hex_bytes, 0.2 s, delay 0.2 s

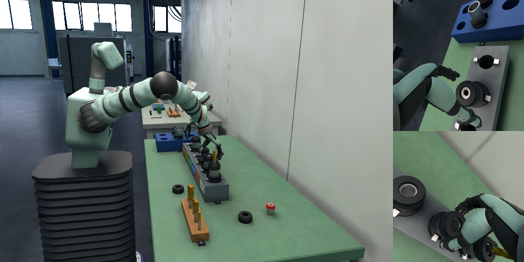R 60 435 1172, -25 97 -3, 96 25 7, 61, tips 13 2 104, 20 76 106, 5 75 106. L -1 417 1450, 24 97 -9, 90 -25 -34, 81, tips 13 10 103, 20 -87 105, 6 -89 106. Camera 576, 0 26 97, 100 -1 0

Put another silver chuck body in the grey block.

8007F78018106B030740E8008008008008008008008008007F281978780194932A000800800800800800800800800800
